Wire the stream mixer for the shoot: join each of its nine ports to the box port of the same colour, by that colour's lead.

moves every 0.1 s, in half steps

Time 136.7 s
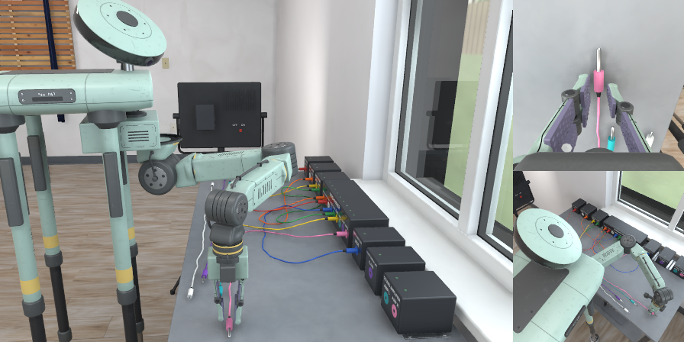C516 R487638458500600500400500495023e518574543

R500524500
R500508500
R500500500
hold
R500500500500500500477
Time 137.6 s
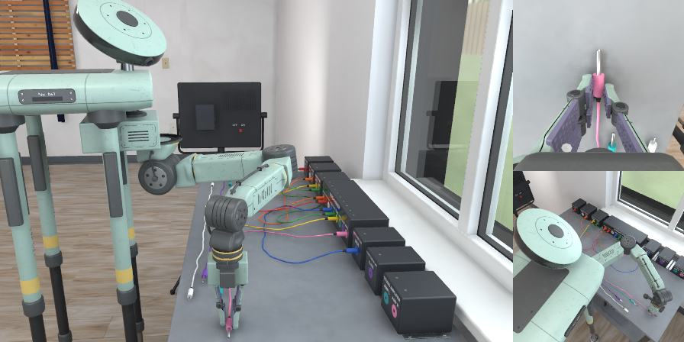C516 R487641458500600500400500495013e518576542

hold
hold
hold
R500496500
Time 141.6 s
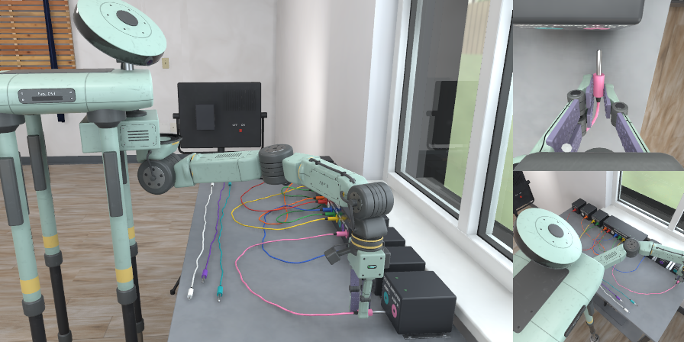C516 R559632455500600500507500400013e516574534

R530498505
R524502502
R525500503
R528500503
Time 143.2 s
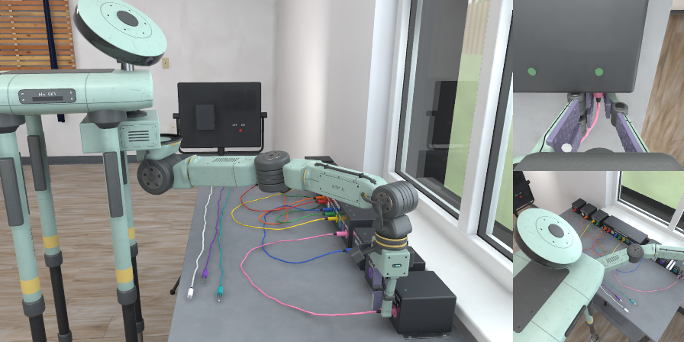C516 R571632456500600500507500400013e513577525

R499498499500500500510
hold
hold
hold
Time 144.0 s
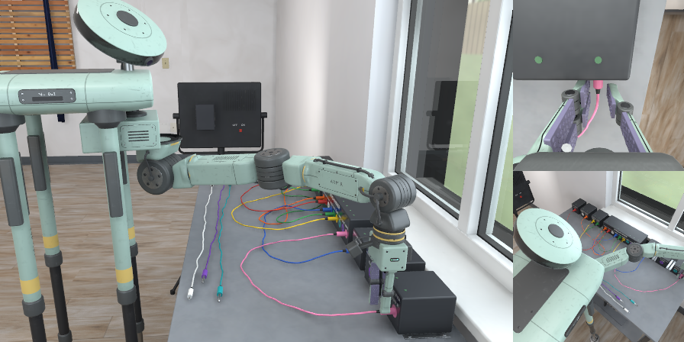C516 R570629456500600500507500400023e513574527

R426458519500486500500e519452579
R429476556500480500500
R445492590501480501500
R459500610500480503500e513480630
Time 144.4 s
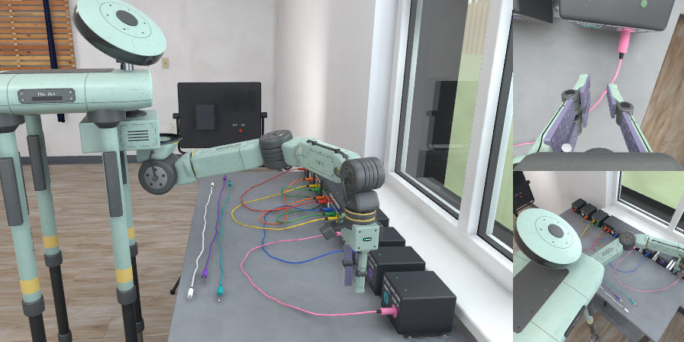C516 R556621466502600500518500402023e517566548

R461502611500480503500e502480627
R459502613500480503500e492480626
R459502613500480503500e485484619
R461502609500482503500e478488612
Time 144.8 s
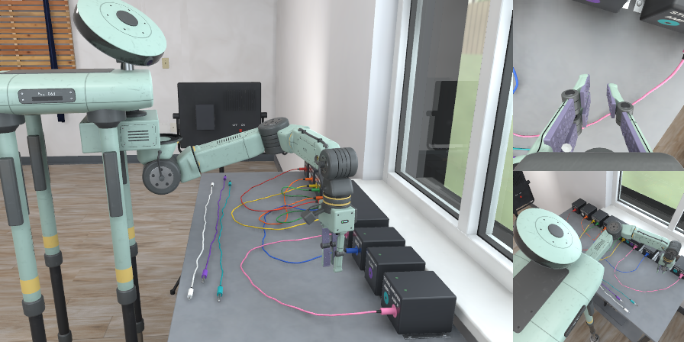C516 R547622488501600500532499405023e516562574

R462502613501480501500e469488611
R462500610501480501500e462488607
R461502611500480503500e455488603
R461502611500482503500e448490601
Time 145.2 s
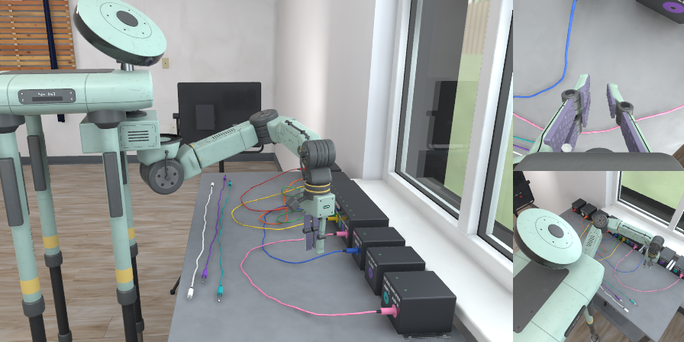C516 R539622511501600500544499410023e508559597

R461502611500482503500e442494598
R462502610501480501500e435496594
R462502610501480501500e428496590
R461502611501480501500e419498588
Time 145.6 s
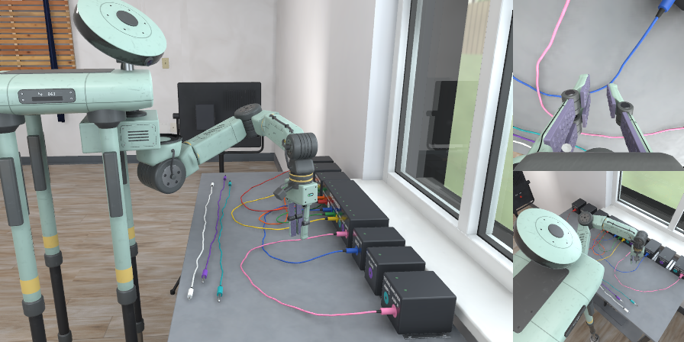C516 R531622534501600500556499417023e495558617

R461500609500480503500e416504583
R461502611500480503500e406506581
R461500611501482501500e400504573
R461502611501482501500e396508565
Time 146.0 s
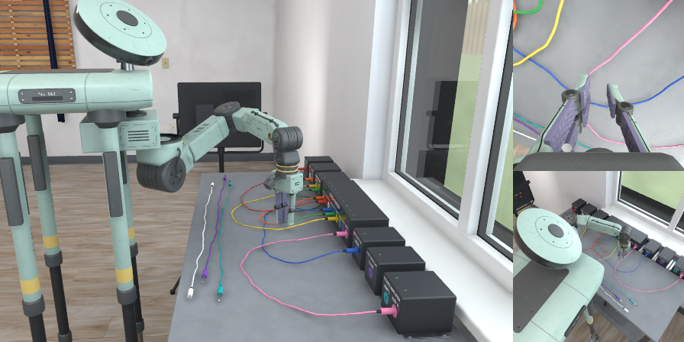C516 R523622557501600500567499426023e475559634

R464502609501480501500e393510557
R462502613501480501500e388514551
R462500607501482501500e389514541
R461500611501480501500e385514534
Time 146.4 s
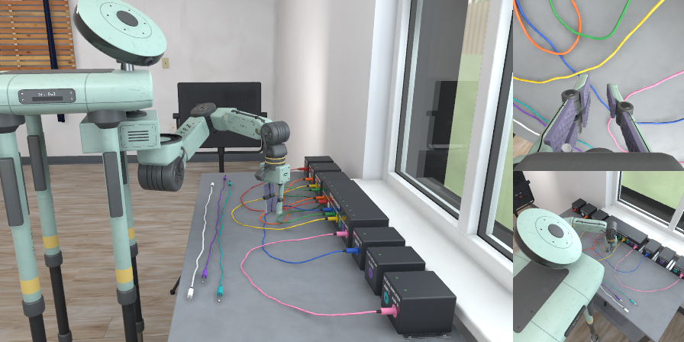C516 R515623579500600500576500435023e452562644

R461502611501480501500e385514526
R462500610501482501500
R462500607501482501500
R461502609500480500500
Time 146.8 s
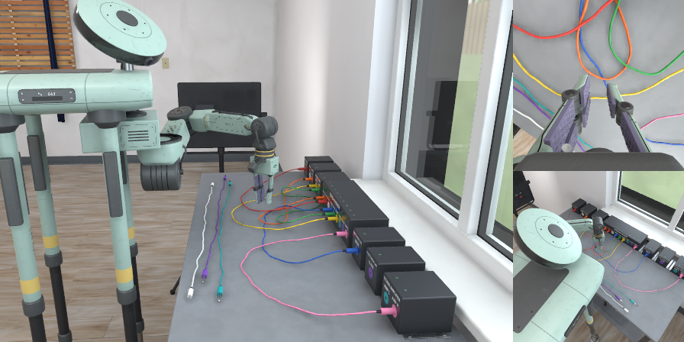C516 R508623599500600500583500445023e430566648

R461502611500480500500e404514496
R461500611501480501500
R461500609503482500500
R459502610503482500500
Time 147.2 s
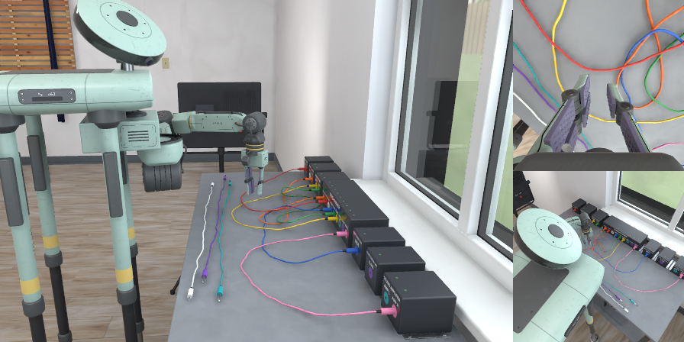C516 R499623624500600500591500459023e411570647

R461502609501480501500e442506487
R464500609501480501500e453502487
R464500609501482501500e461504488
R461500609501482501500e469510491
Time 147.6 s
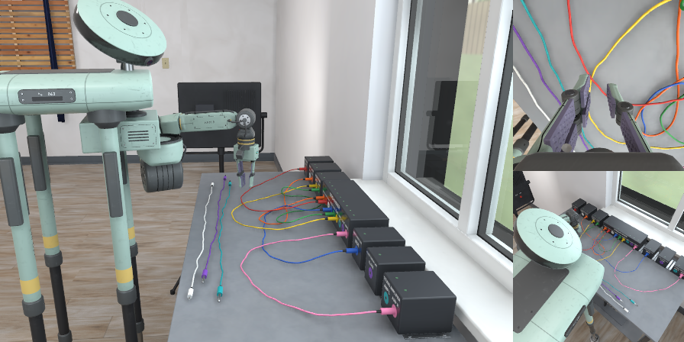C516 R491623647500600499596500471023e401572644

R461500611501480501500e476506493
R462502610501480499500e479504493
R462502610501480499500e487504496
R461502609503482500500e496504499
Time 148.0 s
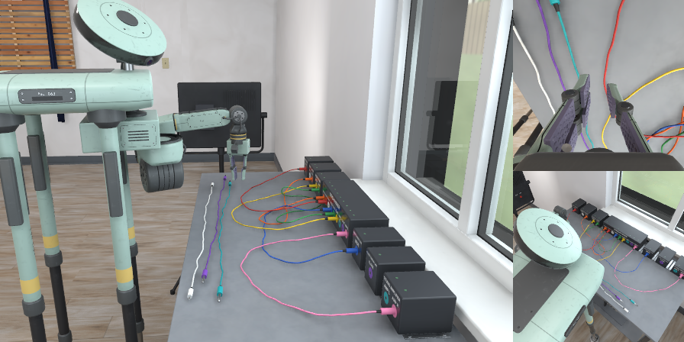C516 R483623667500600499599500484023e397573643

R462504607501482501500e506504503
R464510606501480501500e511506506
R468516602503482500500e517508509
R472520586503484500500
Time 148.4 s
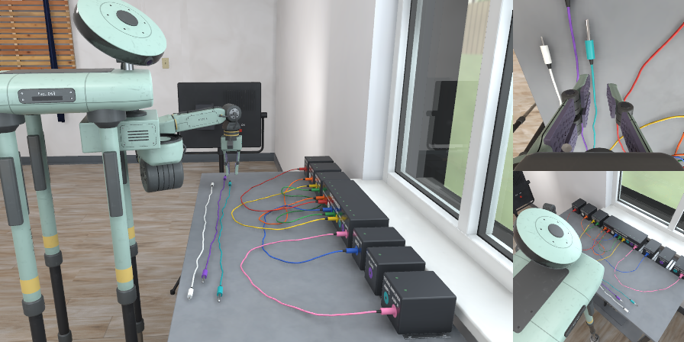C516 R475625691500600499600500498023e398574644

R480520562503488500500
R491512531
R500504511
hold
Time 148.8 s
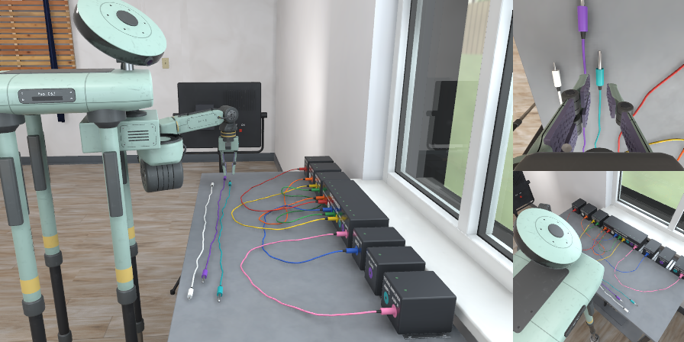C516 R472628700500600500600500504023e400576645

R501500499500500500500
R501504499
R501516496
R504530493500498500500
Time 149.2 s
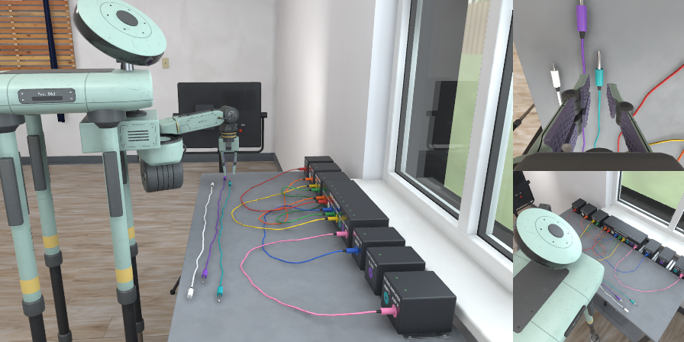C516 R472629699500600500600500504023e400577645

R503542492
R501546493500498500500e494518500
R501544496500498500500e493518499
R501534499e497514500
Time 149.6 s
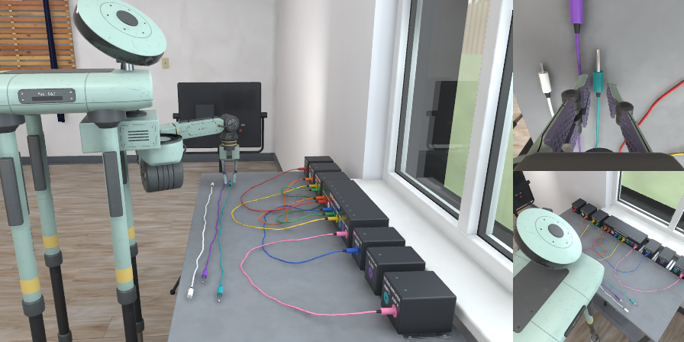C516 R472638698500600500600500505023e399581645

R501520499e496510499
Re500502500
R500500500
hold
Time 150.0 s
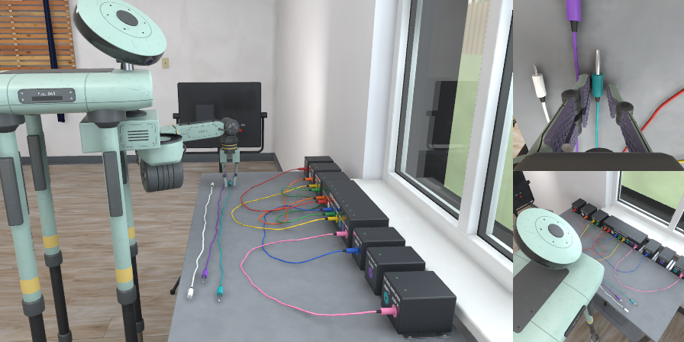C516 R473641698500600500600500506023e399582645

hold
hold
R500500500500500500477
hold
hold
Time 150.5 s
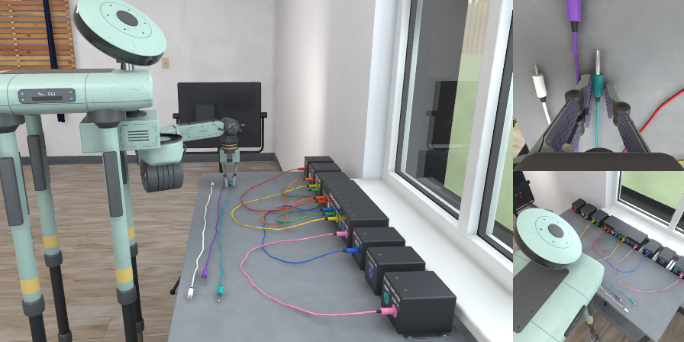C516 R472641698500600500600500506014e399582645

hold
hold
hold
hold
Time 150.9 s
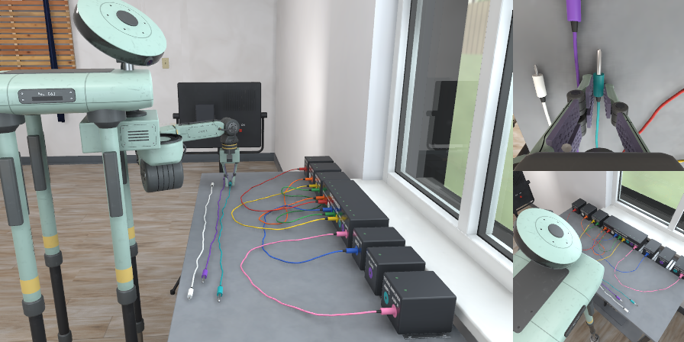C516 R472641698500600500600500506013e399582645

hold
R500486500
R501464499
R509442492500504500500
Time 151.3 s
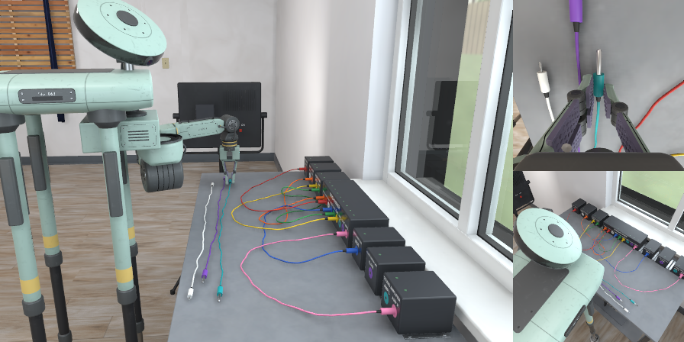C516 R472638698500600500600500506013e399581645

R524434479500512500500
R540444466500524500500e520468503
R553464457500532500500e525478506
R561478448500538500500e525488506
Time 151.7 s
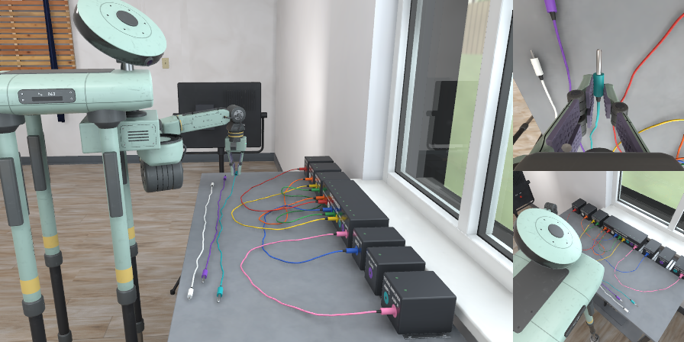C516 R481626690500600500599500488013e402575646

R566486444500540500500e531494509
R564488443499540501500e532492507
R566490441497540500500
R566490444499538499500
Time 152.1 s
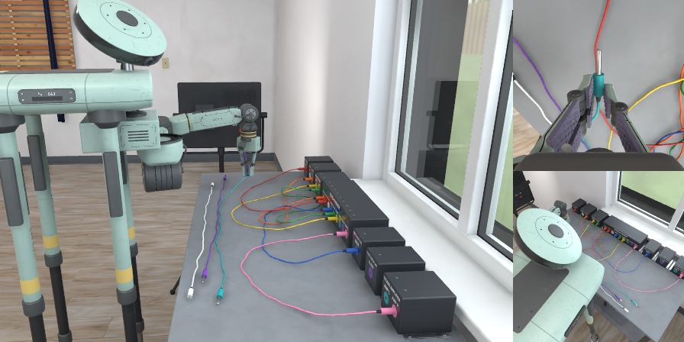C516 R495623679500600500592500460013e410574647

R566490444500538500500
R564488443500540500500
R560490441500540500500e545494506
R560492438499540499500e544494505
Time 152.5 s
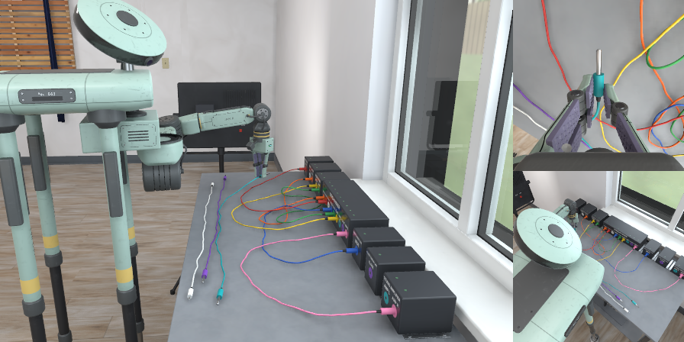C516 R508621667500600500577501436013e419573649

R556494437499538499500e542492503
R553494434499538499500
R549494433500538500500
R546496430500536500500
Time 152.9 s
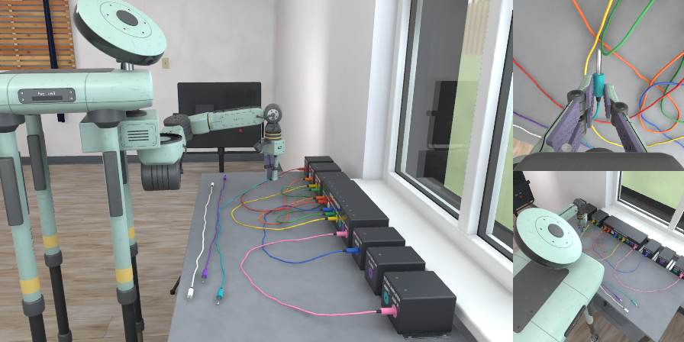C516 R517620655500600500559500420013e428572650

R547498420500532500500e547496499
R548498409500528500500e551496498
R545500400500524500500e554492495
R541502396499520499500e555496493
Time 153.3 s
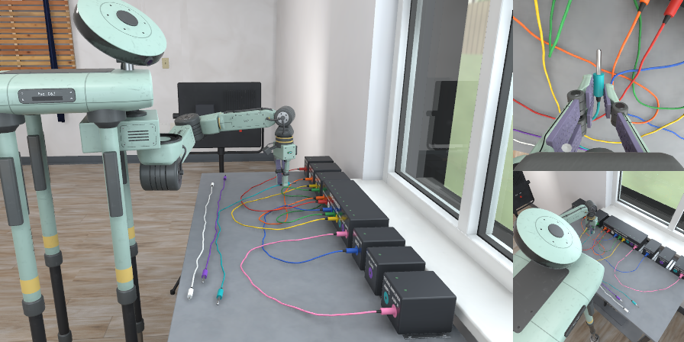C516 R528620634500600501540501408013e438572649

R535504393499518499500e554496492
R529506393499516499500e555498491
R525508389499518501500e557498489
R522508388499518501500e561496485
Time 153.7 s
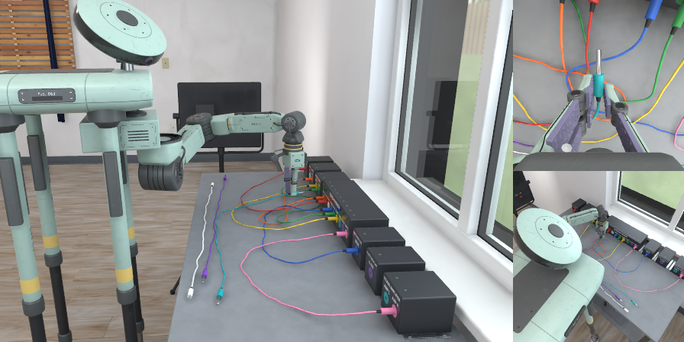C516 R534621611500600500527500404013e450571647

R521508387500518500500e564498482
R519508388499518499500e564498479
R519510388499518499500e570498474
R521512390497518500500e575500468
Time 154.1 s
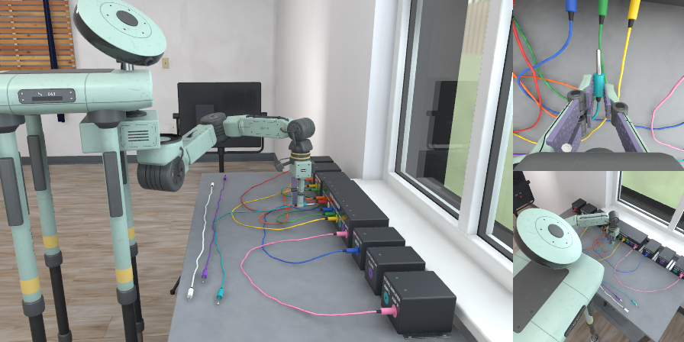C516 R538623588500600500515500401013e464570643

R525514391500518500500e577500464
R532524415500514500500
R543540450499508499500
R548544484
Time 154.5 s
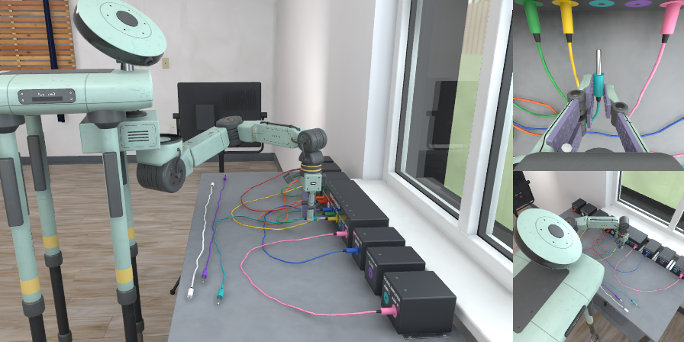C516 R545629573500600500507500400013e478572636

R544532499
R531514503
R516504502
hold
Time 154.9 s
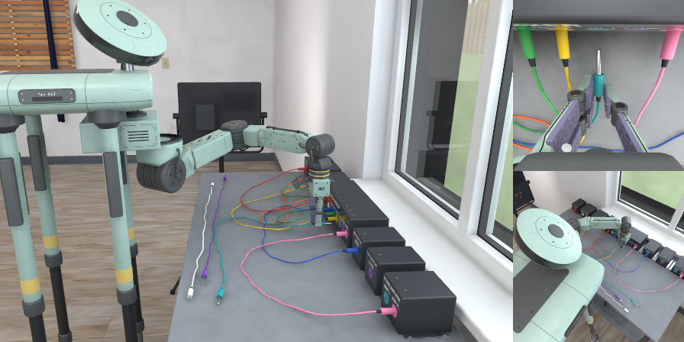C516 R551632573500600500507500400013e482575633

hold
hold
R513500502501500501500
R524500502
R527500502
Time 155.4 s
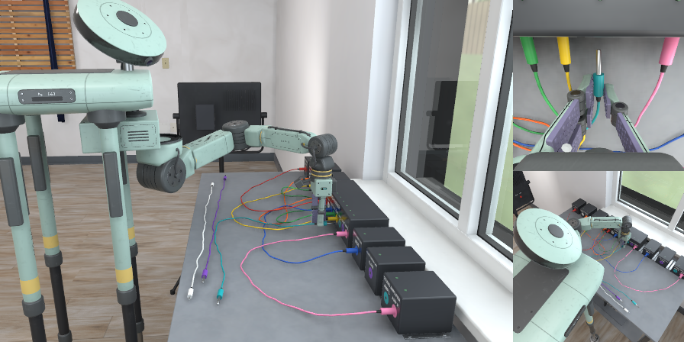C516 R553632574500600500507500400013e484575632

R524500502e514498489
R525500503e516496487
R527500502e517498486
R528500503e516502487
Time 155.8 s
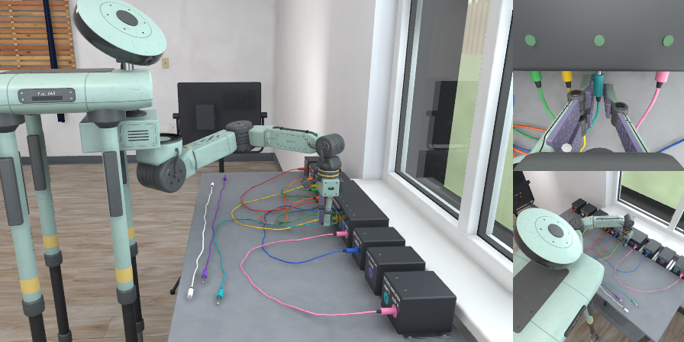C516 R558632574499600500507500400013e487575630

R531500503e519502485
R534500503e519500485
R534500503e513496487
R531502503e510498490
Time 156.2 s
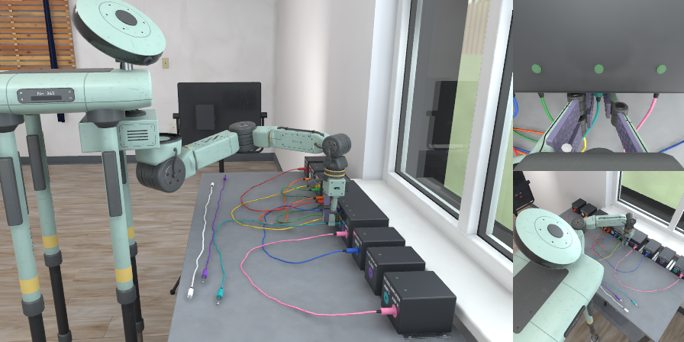C516 R562632574498600500507500400013e491575627

hold
R516500502
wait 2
R507500501
R499500501
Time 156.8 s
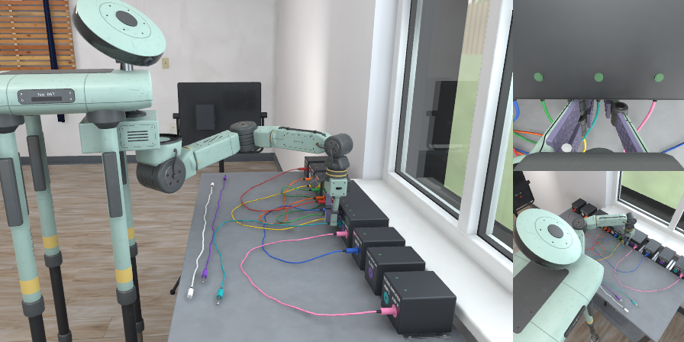C516 R563632574498600500507500400013e491575627

R496500501
hold
hold
R497498500500500500510
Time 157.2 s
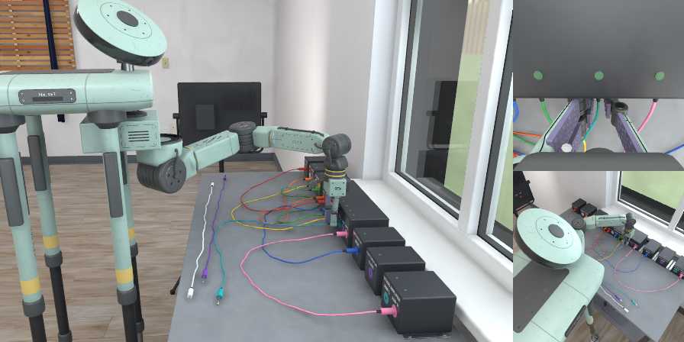C516 R563632574500600500507500400013e490575627

hold
hold
hold
R500496500
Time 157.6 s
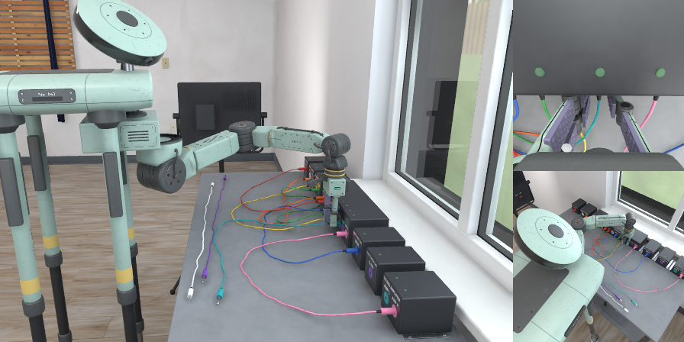C516 R563632574500600500507500400023e490575628

R493478499
R482456498500502500500
R455450494500514500500
R431458487500526500500e464476524
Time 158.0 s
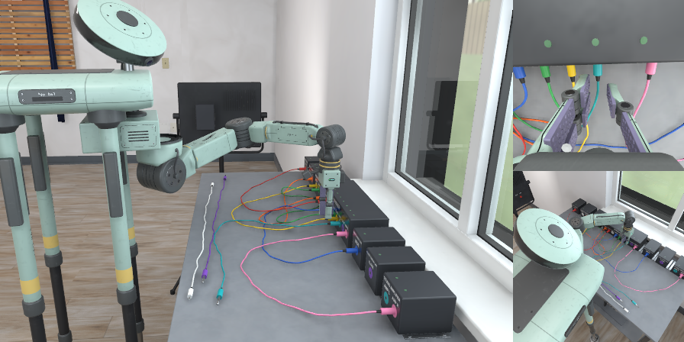C516 R556624573500600500500500400023e487572629

R421476465500534500500e469480519
R424490443500538500500
R430500426500540503500
R433502420500540503500
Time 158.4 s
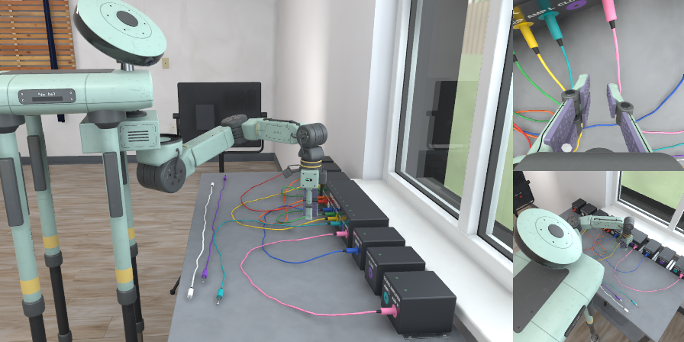C516 R541622562500600501474501403023e484570631

R433504420499538501500e520498483
R430504417499540501500
R431502419500540500500
R434502422500540500500
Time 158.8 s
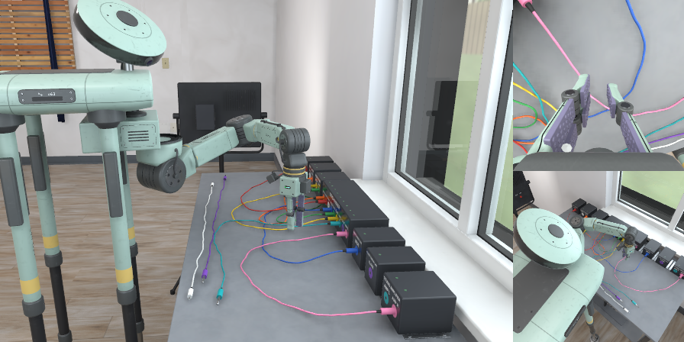C516 R529622547501600501451501413023e488569627

R433504420499540501500e537496464
R433504420500538503500
R433502420499538501500
R434502422499538501500
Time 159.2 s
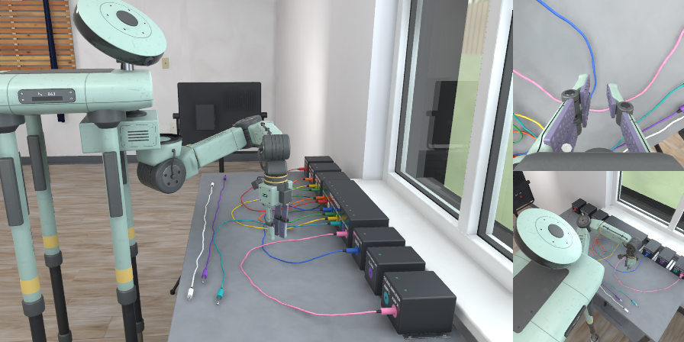C516 R513623528500600500426501433023e497568619

R433502420499540501500
R434502422500540500500e547490428
R433502420500540500500e546488421
R431504419499540501500e545490411
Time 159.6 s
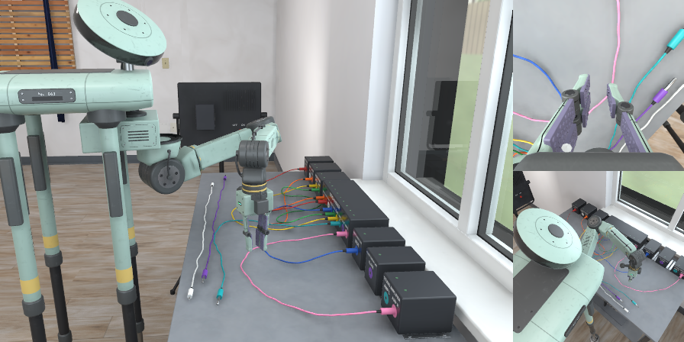C516 R499623512501600501410501456023e507567603

R434506422499538501500
R433506420499538501500
R436512423499538501500
R438516426499538501500
